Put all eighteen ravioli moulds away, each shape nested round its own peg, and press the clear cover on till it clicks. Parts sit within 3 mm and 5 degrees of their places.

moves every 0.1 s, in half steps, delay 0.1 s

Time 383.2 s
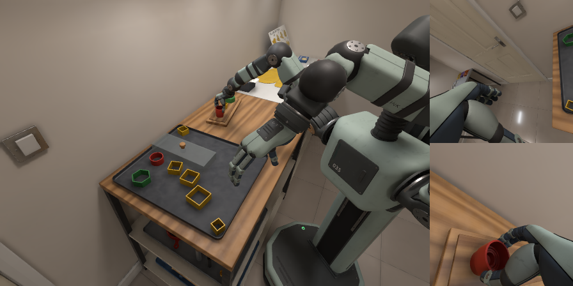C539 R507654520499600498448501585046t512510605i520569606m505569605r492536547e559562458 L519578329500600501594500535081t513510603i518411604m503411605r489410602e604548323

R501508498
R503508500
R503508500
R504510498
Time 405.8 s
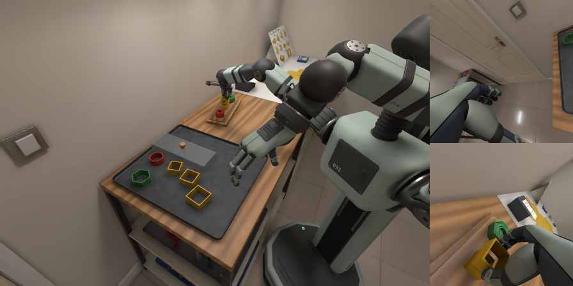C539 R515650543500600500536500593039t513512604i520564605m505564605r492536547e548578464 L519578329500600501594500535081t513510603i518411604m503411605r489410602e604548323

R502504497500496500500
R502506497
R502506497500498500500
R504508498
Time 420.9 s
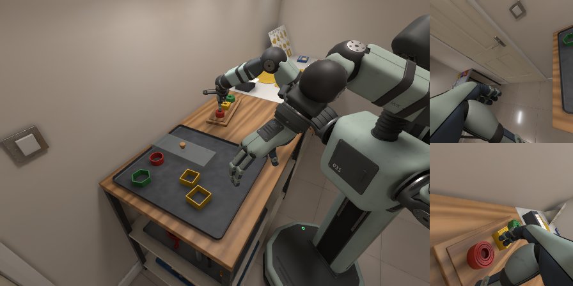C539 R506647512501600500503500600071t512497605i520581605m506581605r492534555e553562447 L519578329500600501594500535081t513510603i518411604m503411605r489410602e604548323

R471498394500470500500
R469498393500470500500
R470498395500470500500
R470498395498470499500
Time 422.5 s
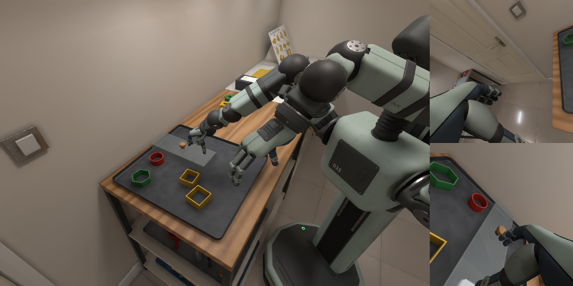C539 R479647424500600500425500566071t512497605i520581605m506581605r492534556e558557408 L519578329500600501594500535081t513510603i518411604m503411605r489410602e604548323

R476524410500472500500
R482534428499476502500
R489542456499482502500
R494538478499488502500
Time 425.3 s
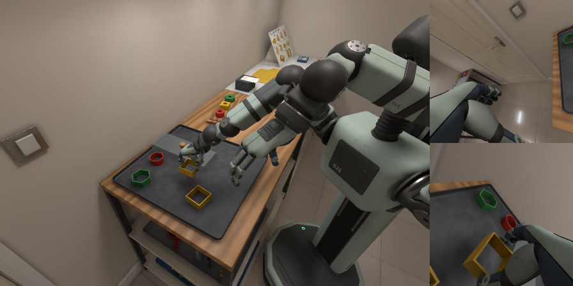C539 R474648407500600500414500551056t513503605i520572605m506572605r492534551e557561403 L519578329500600501594500535081t513510603i518411604m503411605r489410602e604548323

R532476596500530500500e513480525
R535490605500532500500
R533496607500532500500m499495500r500501498
R533498607500532500500
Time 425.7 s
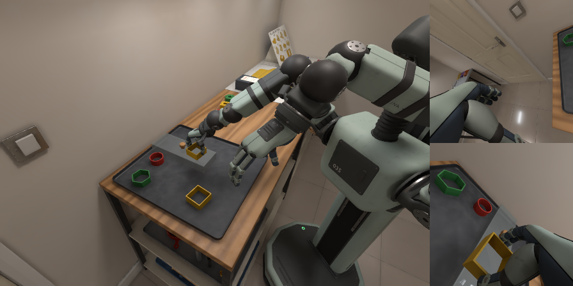C539 R481645428500600500428500569056t512503605i520572605m506572605r492534549e559556410 L519578329500600501594500535081t513510603i518411604m503411605r489410602e604548324

R535500605500532500500
R535498605502532501500
R536498607500530500500t501513500m500494499r500501499
R535496608500530500500
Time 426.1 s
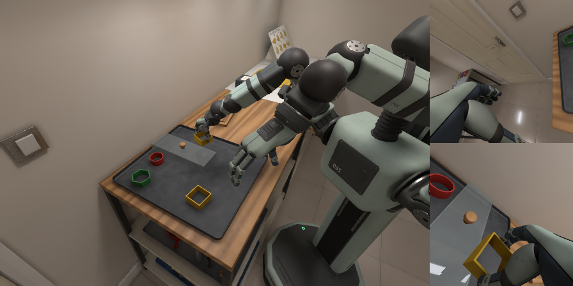C539 R487645450500600500445500584056t512503605i520572605m505572606r492535547e559554418 L519578329500600501594500535081t513510603i518411604m503411605r489410602e604548324

R535498605500532500500
R535498605502532501500
R535498605503532500500
R536498604501530498500
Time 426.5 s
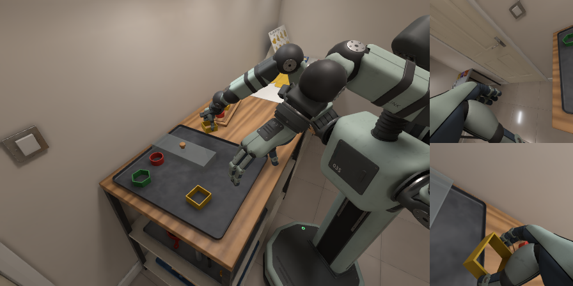C539 R493645470500600500463500593056t512503605i520572605m505572605r492536547e558554426 L519578329500600501594500535081t513510603i518411604m503411605r489410602e604548324

R536498604500530500500
R535496605502532501500
R535496605502532501500
R536498604500532500500
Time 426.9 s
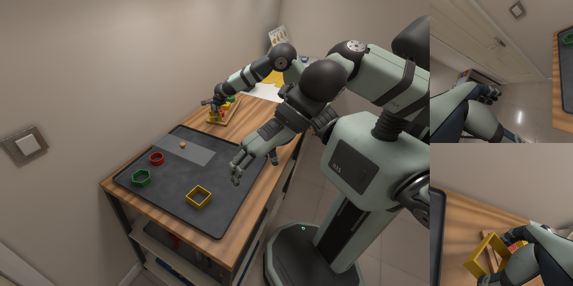C539 R501645495500600500488500599056t513503605i520572605m505572605r492536547e555557438 L519578329500600501594500535081t513510603i518411604m503411605r489410602e604548323

R535498605500530500500
R535498605500530500500
R536498604502532501500
R536498604502532501500
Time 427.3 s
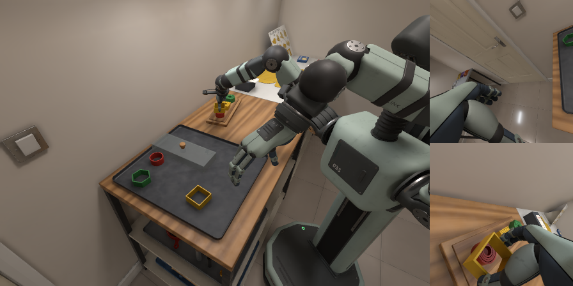C539 R508645518500600500510500599056t513503605i520572605m505572605r492536547e553563450 L519578329500600501594500535081t513510603i518411604m503411605r489410602e604548323

R534500603500530500500
R532504593500528500500
R529510581502524501500
R523518558502518501500
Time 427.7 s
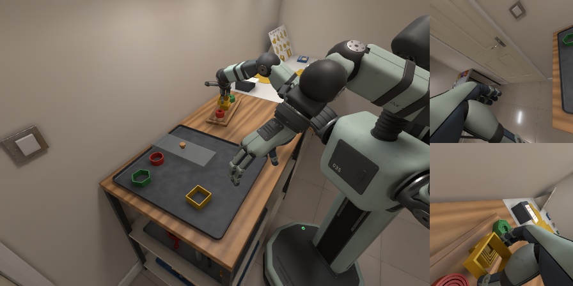C539 R513646536500600500529500596056t513503605i520572605m505572605r492536547e550570458 L519578329500600501594500535081t513510603i518411604m503411605r489410602e604548323

R515522537502512501500
R508514516
R505504504500502500500
hold
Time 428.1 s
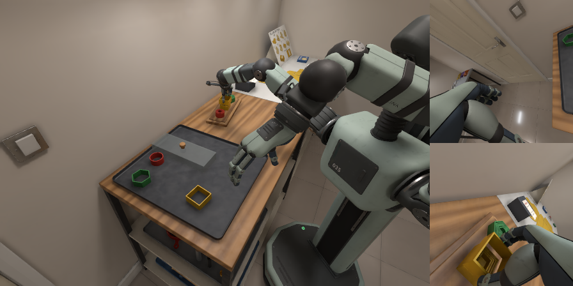C539 R515650543500600500536500593056t513503605i520572605m505572605r492536547e549577464 L519578329500600501594500535081t513510603i518411604m503411605r489410602e604548323

hold
hold
R501500498502498501500
R501502496502496501500
R501504496
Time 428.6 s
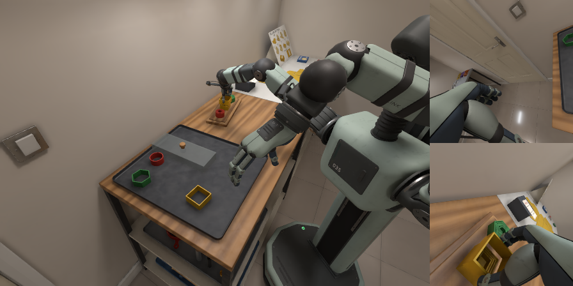C539 R515650543500600500535500593056t513503605i520572605m505572605r492536547e549578464 L519578329500600501594500535081t513510603i518411604m503411605r489410602e604548323

R502506497
R503508500
R503508500
R503508500
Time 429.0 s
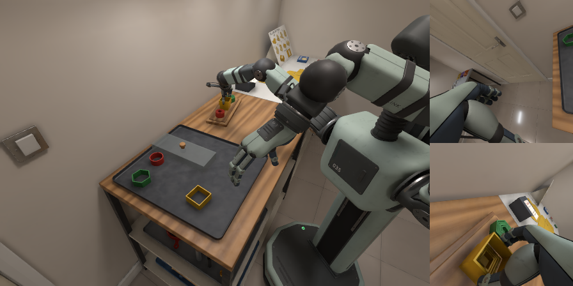C539 R515652542499600501534500594056t513503605i520572605m505572605r492536547e549578465 L519578329500600501594500535081t513510603i518411604m503411605r489410602e604548323

R504508498
R504508498
R504508498
R503508500
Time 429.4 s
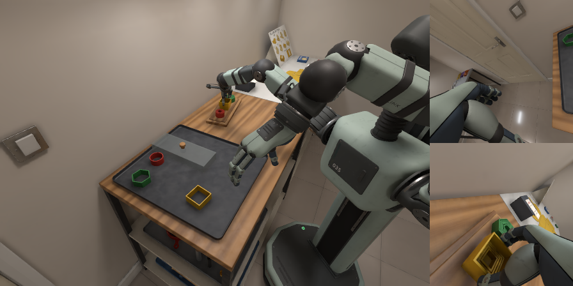C539 R515654542499600500534500594056t513503605i520572605m505572605r492536547e549579465 L519578329500600501594500535081t513510603i518411604m503411605r489410602e604548323

R503508500
R501508498
R502508497500502500500
R504508498
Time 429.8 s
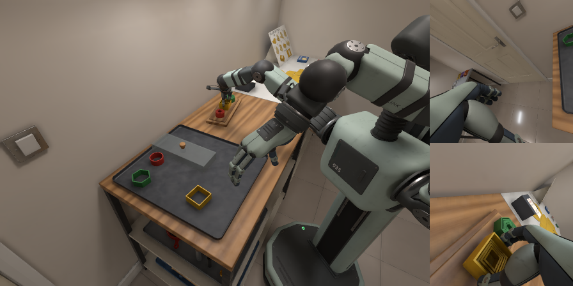C539 R515657543499600501534500594056t513503605i520572605m505572605r492536547e548580466 L519578329500600501594500535081t513510603i518411604m503411605r489410602e604548323

R503508500
R503508500
R503506500
R504504498
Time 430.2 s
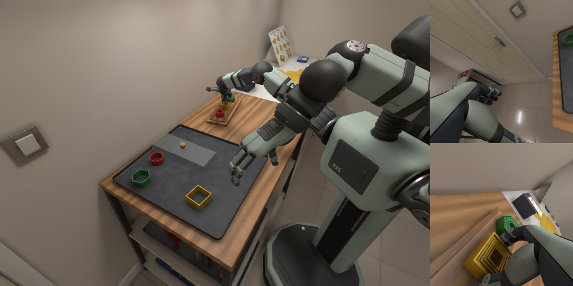C539 R515659543500600501535500594056t513503605i520572605m505572605r492536547e547581466 L519578329500600501594500535081t513510603i518411604m503411605r489410602e604548323

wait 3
Rt501510500i499495500m500496500
R501500498t500503500i500498500m500499500
Rt500499500i500501500m500501500
hold
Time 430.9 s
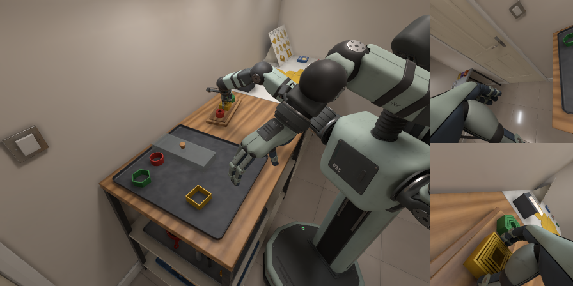C539 R515660543500600501535500594059t512502604i520573605m505574605r492536547e547582466 L519578329500600501594500535081t513510603i518411604m503411605r489410602e604548323

Rt500499500i500501500m500501500
R503494500i500501500m500501500
R504478498t500497500i500503500m500503500
R504458498t500496500i500506500m500506500r500499502
R504446498r500498505
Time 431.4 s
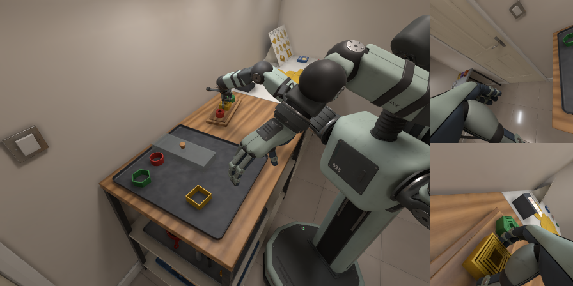C539 R515656543500600500535500594065t512499604i520577605m505577605r492536547e548580465 L518578329500600501594500535081t513510603i518411604m503411605r489410602e604548323

R504444498t500499500r500498505
R504464498t500501500r500499505
Rr500500504
R503498500r500500503
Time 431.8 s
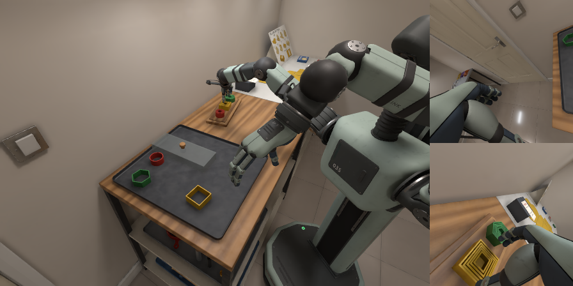C539 R515649542499600501535500594069t512498604i520580605m505580605r492534553e549576464 L519578329500600501594500535081t513510603i518411604m503411605r489410602e604548323

Rr500500502
B501501500
B506505500
B516513500
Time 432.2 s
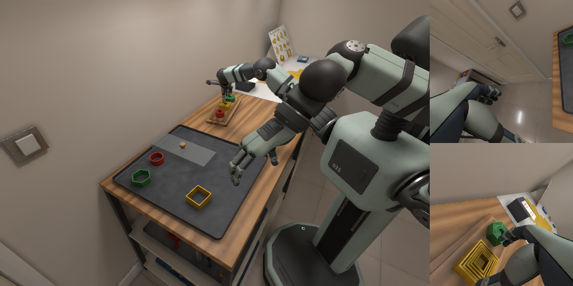C539 R515649542500600500535500594068t512499604i520580605m505580605r492534555e549577463 L518578329500600501594500535081t513510603i518411604m503411605r489410602e604548322

B527523500
B537531500
B544536500
B548539499
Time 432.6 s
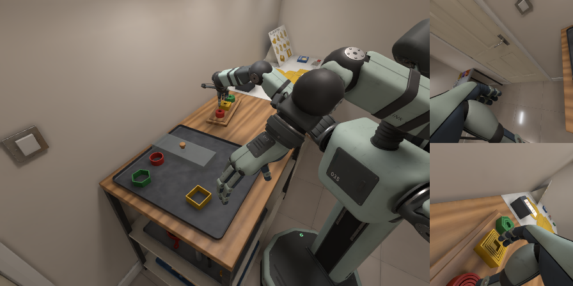C539 R506648526500600501535500594068t512499604i520580605m505580605r492534555e540576447 L509578312500600501594500535081t513510603i518411604m503411605r489410602e595548306

B547539499
B543536499
B537530500
B528523500
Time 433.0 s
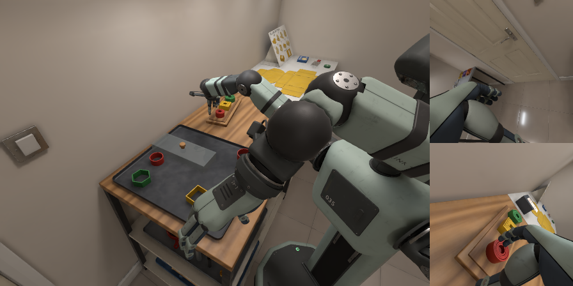C539 R494649505500600501535499594068t512499604i520580605m505580605r492534555e528577427 L496578291500600501594500535081t513510603i518411604m503411605r489410602e583548286

B516514500
hold
hold
hold
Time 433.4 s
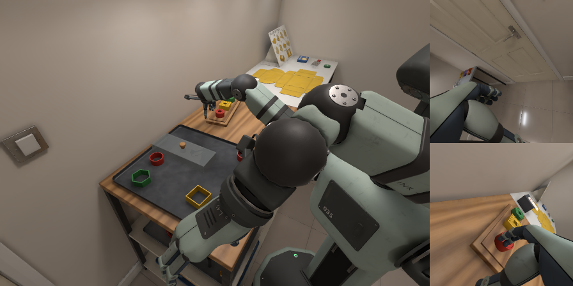C539 R491648500500600501535499594068t512499604i520580605m505580605r492534555e525577422 L494578287500600501594500535081t513510603i518411604m503411605r489410602e580548281

hold
hold
hold
hold
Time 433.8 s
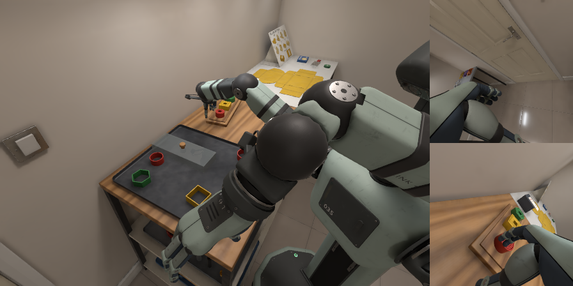C539 R491649501500600501535499594068t512499604i520580605m505580605r492534555e525577422 L494578287500600501594500535081t513510603i518411604m503411605r489410602e580548281

hold
hold
hold
R492490484500494500500t500499500i500501500m500501500
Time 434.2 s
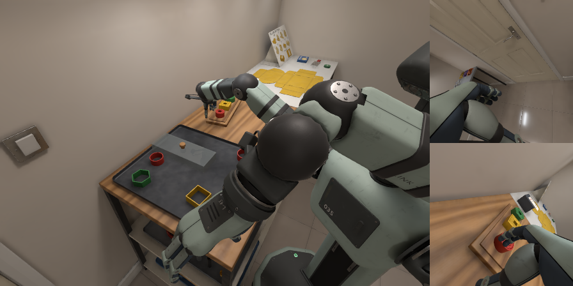C539 R492649501500600500535500594068t512499604i520580605m505580605r492534555e525577422 L494578288500600501594500535081t513510603i518411604m503411605r489410602e580548282

R479484468500486500500t500498500i500502500m500502500
R466484456500482500500
R459490448500478500500
R451496439500474500500
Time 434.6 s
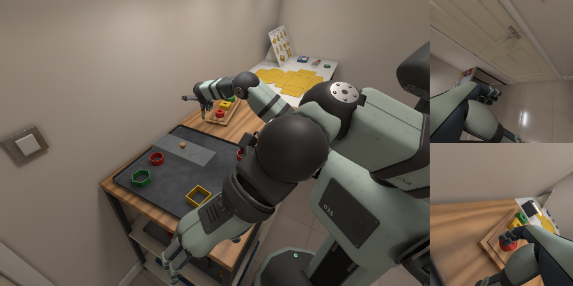C539 R486647495500600500526500597072t512497604i520581605m505581605r492534555e525574419 L494578287500600501594500535081t513510603i518411604m503411605r489410602e580548281

R444498429500470500500
R436498420500466500500
R431496413500464500500
R429498409500462500500
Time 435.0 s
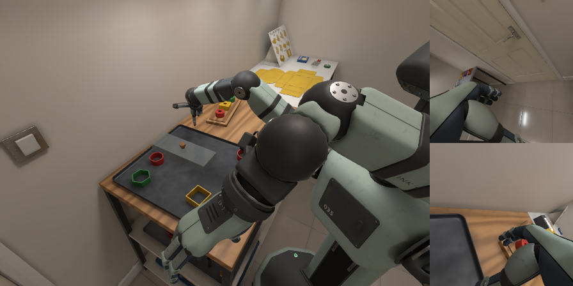C539 R471646477500600500500500600072t512497604i520582605m505582605r492534555e523569409 L494578287500600501594500535081t513510603i518411604m503411605r489410602e580548282

R429498409500462500500
R429498412500462500500
R429498412499462502500
R428498411499462502500
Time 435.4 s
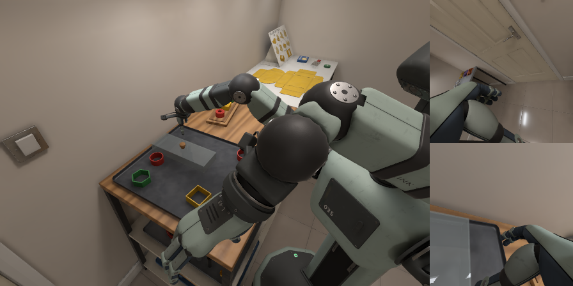C539 R458647461500600500476500597072t512497604i520582605m505582605r492534555e521569402 L494578287500600501594500535081t513510603i518411604m503411605r489410602e580548282

R428498411500464500500
R428502411500462500500
R431510413500462500500
R441522423500466500500
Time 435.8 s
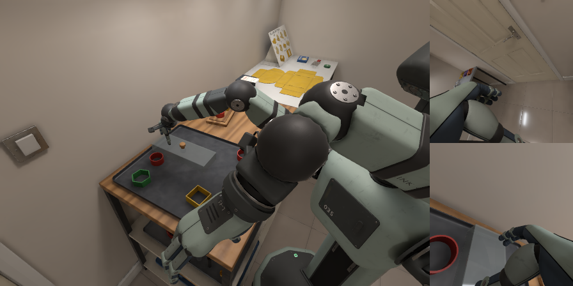C539 R442647443500600500451500587072t512497604i520582605m505582605r492534555e518571395 L494578287500600501594500535081t513510603i518411604m503411605r489410602e580548282

R452534438500472500500
R471542462499478502500
R486540482499484502500
R498524493
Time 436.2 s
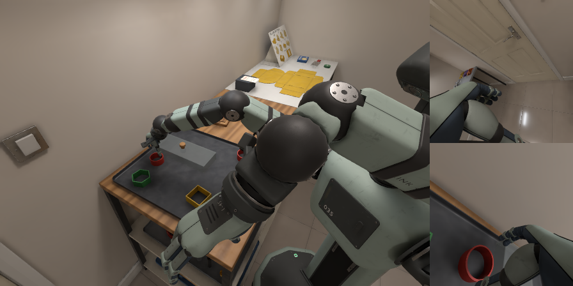C539 R433656431500600500434500575072t512497604i520582605m505582605r492534555e513578392 L494578287500600501594500535081t513510603i518411604m503411605r489410602e580548282

R502506497
hold
hold
R504500501
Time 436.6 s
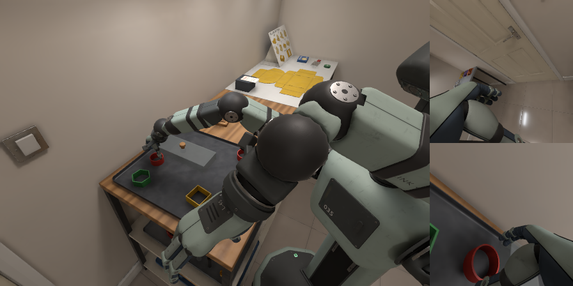C539 R433657431500600500434500575072t512497604i520582605m505582605r492534555e513578392 L494578287500600501594500535081t513510603i518411604m503411605r489410602e580548282

R505506504
R505518504
R503528500t500502500i500498500m500499500
R502532497t500505500i500495500m500495500
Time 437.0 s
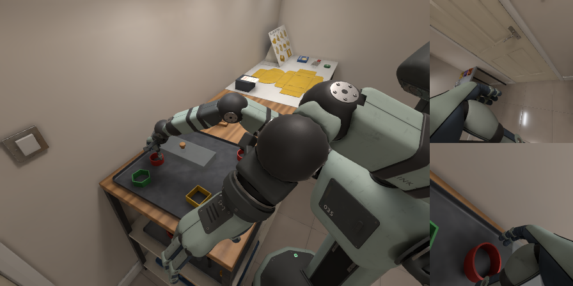C539 R433661432500600500434500575072t512497604i520581605m505582605r492534555e512580393 L494578287500600501594500535081t513510603i518411604m503411605r489410602e580548282

R501530498t500505500i500495500
R503520500t500505500i500495500m500495500
Rt500505500i500495500m500495500
Rt500505500i500495500m500495500
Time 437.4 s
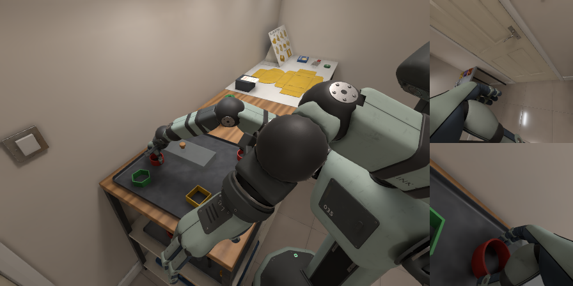C539 R433666432500600500434500575059t513503604i520575605m505575605r492534555e511583393 L494578287500600501594500535081t513510603i518411604m503411605r489410602e580548282

Rt500505500i500495500m500495500
Rt500501500i500499500m500499500
Rt500506500i500498500m500498499
R503494500t501511500i499496500m500496499r500500498
